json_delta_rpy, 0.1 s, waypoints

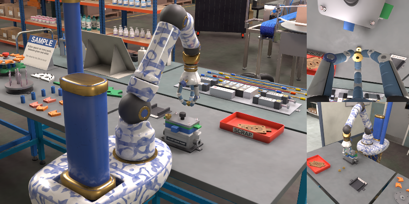R 510 71 151, 1 1 -100, 26 96 1, 19, tips 0 -18 146, 15 9 146, -15 9 146. Base. Camera -877 -813 784, 73 58 -36, 62 -79 1

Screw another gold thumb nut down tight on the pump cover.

{"arm": {"position": {"x": -43.8, "y": -54.0, "z": 14.8}, "rotation": {"roll": -0.2, "pitch": 0.1, "yaw": 35.9}, "grip": 0.04, "thumb": {"thumb_x": 0.0, "thumb_y": 12.3, "thumb_z": -5.9}, "index": {"index_x": -15.1, "index_y": -9.5, "index_z": -8.8}, "middle": {"middle_x": 13.4, "middle_y": -8.3, "middle_z": -7.8}}, "base": {"forward": 0.8, "left": -0.8, "turn_left": 0.0}}
